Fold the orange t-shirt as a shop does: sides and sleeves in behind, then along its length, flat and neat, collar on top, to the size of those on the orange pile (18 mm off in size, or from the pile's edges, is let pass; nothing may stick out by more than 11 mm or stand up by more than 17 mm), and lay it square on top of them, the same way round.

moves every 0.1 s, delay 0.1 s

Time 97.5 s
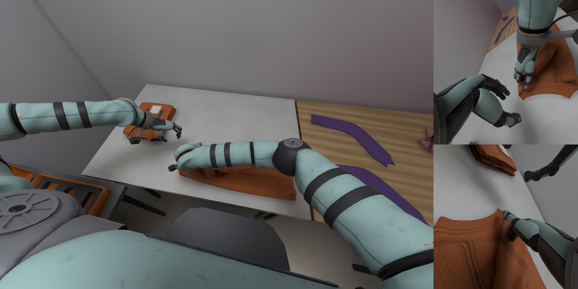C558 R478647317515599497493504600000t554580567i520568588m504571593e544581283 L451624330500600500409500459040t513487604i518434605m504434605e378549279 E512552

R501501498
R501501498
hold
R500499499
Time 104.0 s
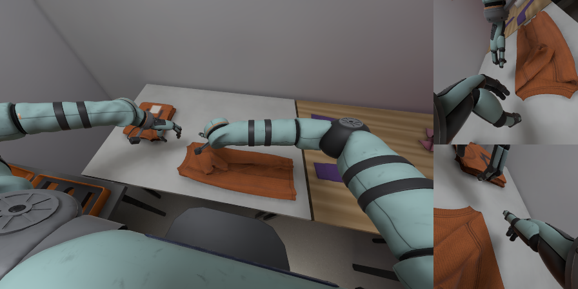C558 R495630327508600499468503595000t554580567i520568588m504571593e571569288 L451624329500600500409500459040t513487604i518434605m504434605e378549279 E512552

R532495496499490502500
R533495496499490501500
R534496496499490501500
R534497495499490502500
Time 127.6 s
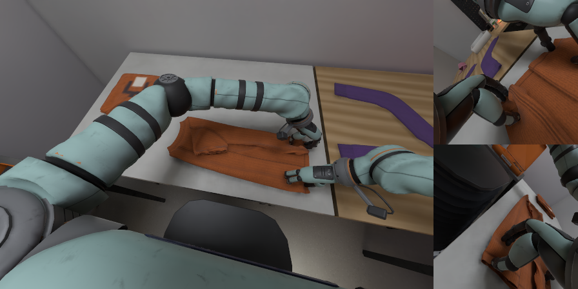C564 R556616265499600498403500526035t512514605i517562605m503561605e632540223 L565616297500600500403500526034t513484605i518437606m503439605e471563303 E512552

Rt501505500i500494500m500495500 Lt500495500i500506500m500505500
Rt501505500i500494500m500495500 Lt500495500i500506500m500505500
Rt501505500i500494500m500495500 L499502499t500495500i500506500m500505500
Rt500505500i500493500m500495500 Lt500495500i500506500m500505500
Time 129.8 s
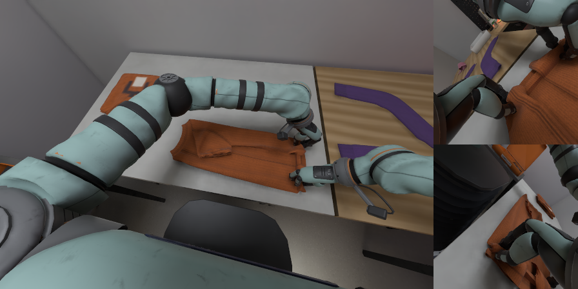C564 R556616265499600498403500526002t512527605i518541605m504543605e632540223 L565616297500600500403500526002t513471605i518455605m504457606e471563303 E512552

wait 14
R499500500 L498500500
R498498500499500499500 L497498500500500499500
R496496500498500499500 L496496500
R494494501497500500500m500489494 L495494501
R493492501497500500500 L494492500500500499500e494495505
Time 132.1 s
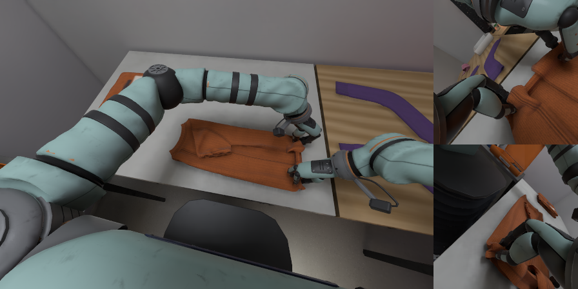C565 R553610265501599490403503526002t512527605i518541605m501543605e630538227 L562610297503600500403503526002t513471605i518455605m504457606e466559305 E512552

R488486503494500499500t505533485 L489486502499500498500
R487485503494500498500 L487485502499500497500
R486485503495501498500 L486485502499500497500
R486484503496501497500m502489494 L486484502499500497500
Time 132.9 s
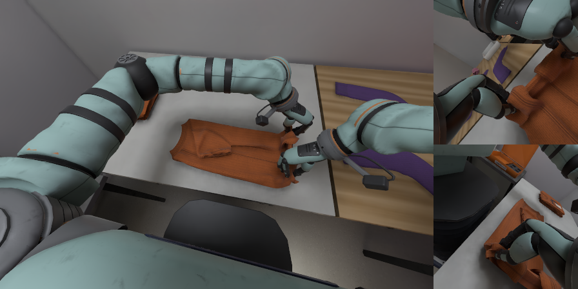C565 R543599268507597476404514525002t513527605i518541605m506543606e625535242 L552599300511599499404511525002t513471605i518455605m504457606e452555309 E512552

R484485504497501497500 L484485503499500497500
R484484503499500497500 L485485503499501497500
R484484502501499497500 L485485503499501497500
R484484502501499497500 L485485502499500497500
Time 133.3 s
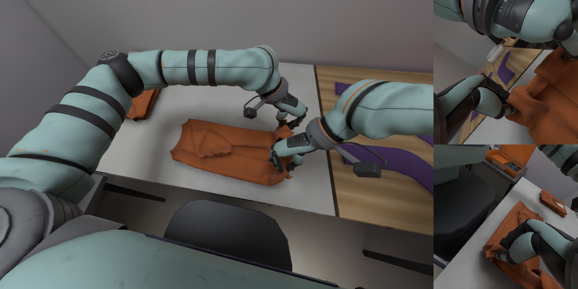C565 R536592269512595472405519525002t512527605i518541605m504543606e620531251 L546592301516599498405516526002t513471605i518455605m504457606e444554310 E512552

R483484502501500497500 L484485502499500497500
R483484502502500496500 L484484503499500497500
R484485503502499496500 L484485503500500498500
R484486503502499497500 L484487503500500497500
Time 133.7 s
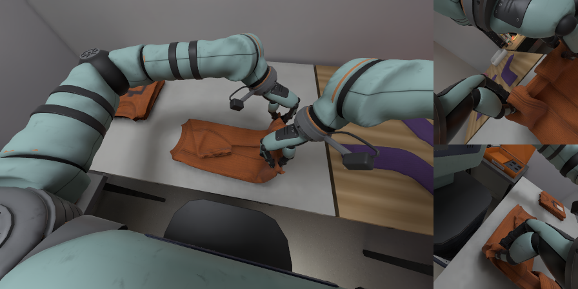C565 R529585271517595474406524525002t512527605i518541605m504543606e613525258 L540586303521598496406521525002t513471605i518455605m504457606e436552310 E512552

R483487502502500497500 L484488503499500497500
R482488502503499496500 L484489503499500497500
R482489503503499496500 L483489503499500497500
R482490503503499496500 L482490503499500497500
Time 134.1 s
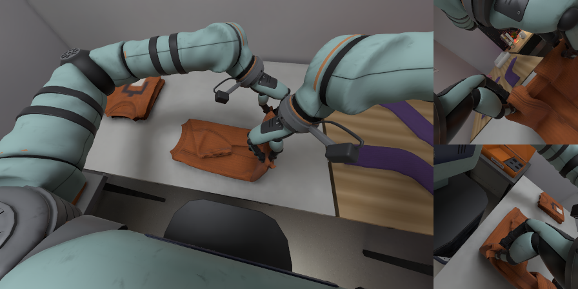C565 R522580272523595478407528525002t512527605i518541605m504542606e605520264 L533581304525597496407525525002t513470605i518455605m504457606e428552309 E512552

R482490503504499496500 L483491503499500497500
R483491502504499497500 L485492503499500497500
R486493502503499498500 L486494501500501497500
R489495501502499498500 L490495501500500498500
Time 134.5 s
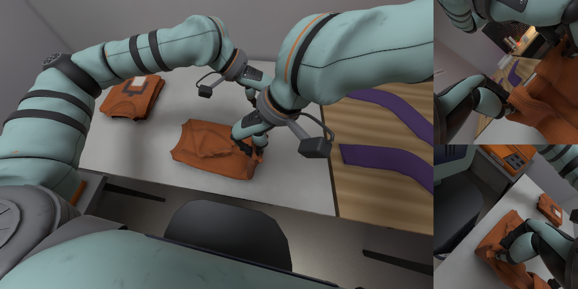C565 R515576274529594483409533525002t512526605i518541605m504542605e595514269 L526577306530595494408530524002t513470605i518455605m504457606e421552307 E512552

R493497501 L493496501499500499500
R497498500501500499500
R499498499 L500499499500500500500
hold
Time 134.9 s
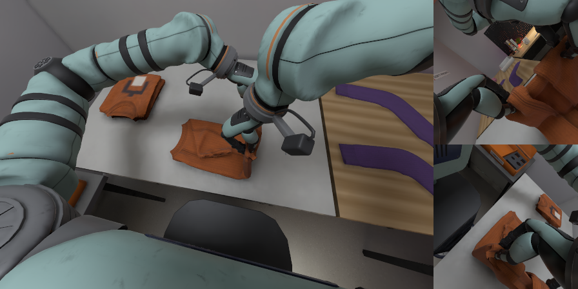C565 R512575275532594485409535525002t512526605i518541605m504542605e591512271 L522576307532595494409532525002t513470605i518455605m504457606e417553306 E512552

hold
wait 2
R501499499
R502499498 L501499498
R501499498
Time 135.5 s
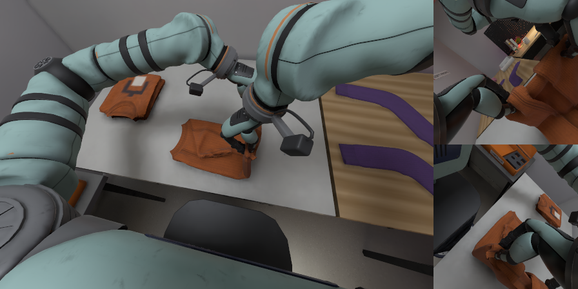C565 R512575275532594485410535525002t512526605i518541605m504542605e591512271 L522576307532595494409532525002t513470605i518455605m504457606e417553306 E512552

hold
hold
hold
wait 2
Re502516506
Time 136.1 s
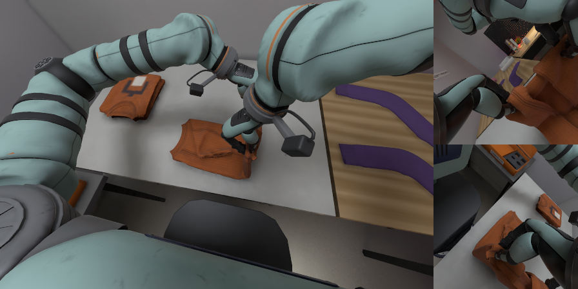C565 R512575275532594485410535525002t512526605i518541605m504542605e591512271 L523576307532595494409532525002t513470605i518455605m504457606e417553306 E512552

Re506530510
Re504531510
R498499500500500499500e499523509 L498499500
R495499500e494512507 L495499500500500499500
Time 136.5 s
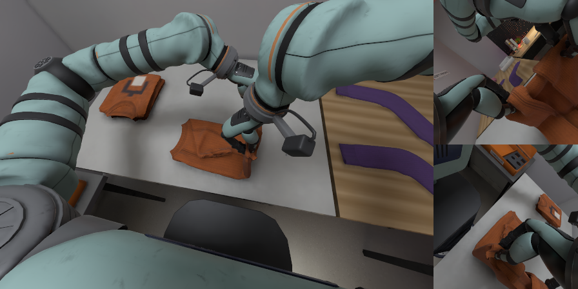C565 R512575275532594485410535525002t512526605i518541605m504542605e592521274 L522576307532595494409532525002t513470605i518455605m504457606e417553306 E512552

R490499500501499498500e488503507 L491499501500500498500
R487501501502499497500 L487500501500500497500
R485502502502499496500 L485500502500500497500
R483502503502499495500 L484502503499500497500
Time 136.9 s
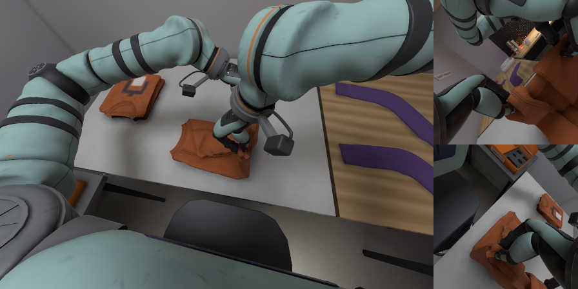C565 R507576276535593487411538524002t512526605i518541605m504542605e587523277 L518577308535594494410535525002t513470605i518455605m504457606e413555304 E512552

R483503503502499495500 L484503503499500497500
R483504503502499496500m500489494 L484504503499500497500
R483504502502499496500 L484504503499500496500e486507491
R484504502502499496500 L485504503500500496500
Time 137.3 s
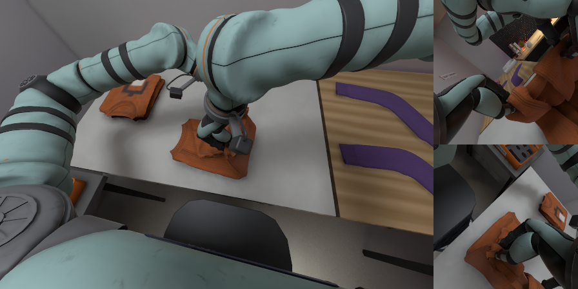C565 R500578278542590489413544524002t512526605i518540605m504542605e576521281 L511579309539592493412540524002t513470605i518455605m504457606e406558300 E512552

R485505502501499496500 L485505503500500497500
R485507503500499497500 L485507503499500497500
R484508503500500497500 L486508503499500497500
R485510502500500496500 L486509502500500497500
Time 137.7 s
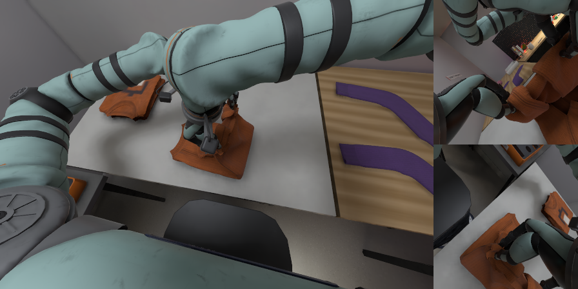C565 R494580280547588491415548523002t512526605i518540605m503542605e566521283 L505581311544589492414544524002t513470605i518455605m504457606e400562295 E512552

R485511502500500496500 L486511502500500497500
R485511503500500496500 L487511502499500497500
R487512502499500496500 L488512502499500498500
R488512502499500497500 L488512502500500498500
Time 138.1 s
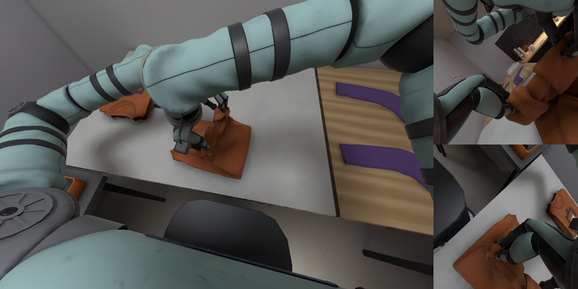C565 R486586281554584489420555523002t512526605i518540605m503542605e555522284 L498587313549587491416549523002t513470605i518455605m504457606e395567290 E512552

R489512502500500497500 L489512502500500497500
R489512502500500497500 L490512502
R489513502500500497500 L490512502500500498500
R490513502500500497500 L491513501499500498500
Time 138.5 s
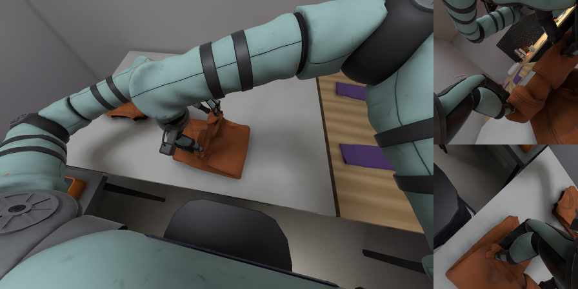C565 R481592283558580488423559522002t512526605i518540605m503542605e546526284 L493593314552585491418552523002t513470605i518455605m504457606e393571286 E512552

R491513501500500498500 L492513501499500498500
R492514501500500498500 L492513501500500498500
R493513501500499497500 L493512501500500498500
R494511500 L494511500500500498500
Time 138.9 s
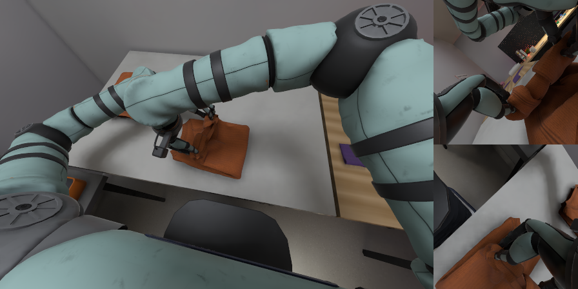C565 R477599284562577487425563521002t512526605i518540605m503542605e539531284 L489599315555583490420555522002t513470605i518455605m504457606e391576282 E512552

R495510500500500498500e491514499 L495510500
R496510501e492518500 L496509500500500499500
R497508500500500499500e494517500 L497508500
R498506499500500499500e495512499 L498506500500500499500
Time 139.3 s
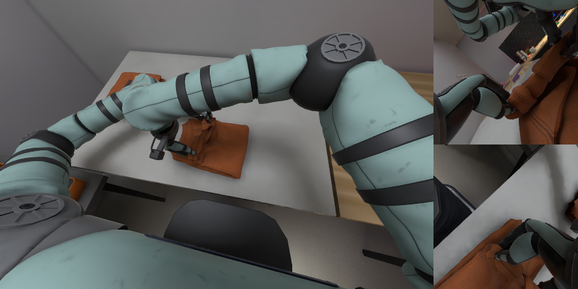C565 R474604285564575487427565521002t512526605i518540605m503541605e535536283 L487604316557582490421557522002t513470605i518455605m504457606e391579280 E512552

R498505499501500499500e495511499 L499504499500500499500
R499504499e497513500 L499503499
R499501499500500500500 L500502499
hold
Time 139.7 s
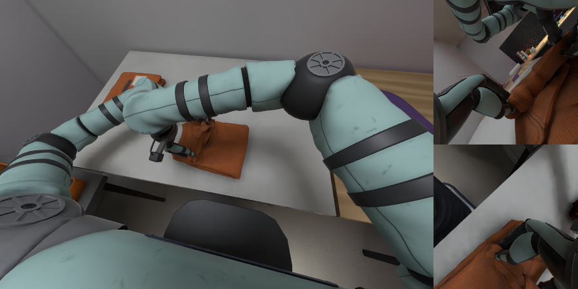C565 R473607285565575487428566521002t512526605i518540605m503541605e533541283 L486607316558581489422558522002t513470605i518455605m504457606e391581279 E512552

R501499499
hold
L500498499
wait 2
R500499499 L500499499
R498499499 L499499499
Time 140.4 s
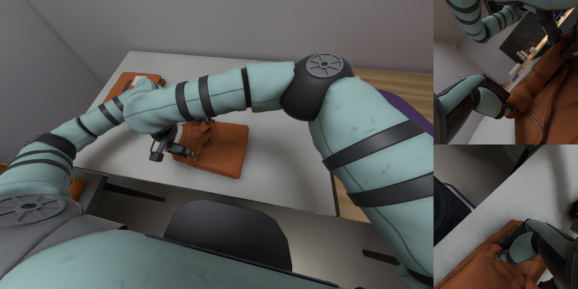C565 R473607285565575487428566521002t512526605i518540605m503541605e533542283 L486607316557581489422558522002t513470605i518455605m504457606e391582278 E512552

R497499499 L497499500
R497499500e496509499 L497499500
R497500500e497513499 L497499500
R497500499e496511499 L497499500
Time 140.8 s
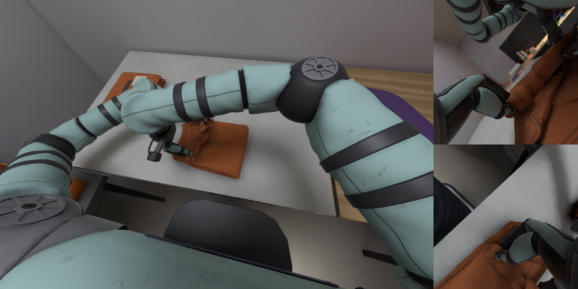C565 R472607285565575487428566521002t512526605i518540605m503541605e532544283 L485607316557581490422558522002t513470605i518455605m504457606e391582278 E512552

R498499499e497509498 L498499499e502506498
Re498507499 L499499499e503508497
R500499499 L500499499
hold
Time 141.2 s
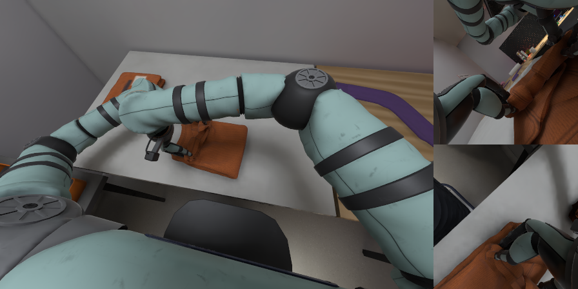C565 R471607285565575487428566521002t512526605i518540605m503541605e531547282 L483607317557581490422558522002t513470605i518455605m504457606e391583277 E512552

hold
R500497499 L500498499
R500496499t503526490i498489494m501496497e497495499 L499496499t503477490i499512494m500506496
R499496499t501505498i500508501m500511500e497497499 L499496499t501498498i499494500m500490500
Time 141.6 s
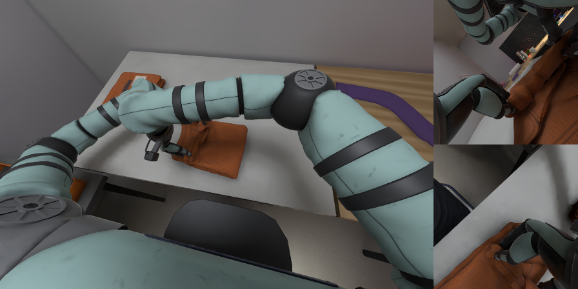C565 R470607285565575487428566521002t512526605i518540605m503541605e531547282 L483607317557581489422558522002t513470605i518455605m504457606e391583277 E512552

R499496499t501488499i500523501m500522501e497503499 L499496499t500516499i499482500m500478499
R499496499t501483499i500525501m500523500e498504500 L498496500t500521500i498478500m501479500
R498495499500500502500t500481500i498519499m500517500 L498495500t500521500i499480499m500486499
R497496500t500491500i499512499 L497495499t500510500i500490500m500492499
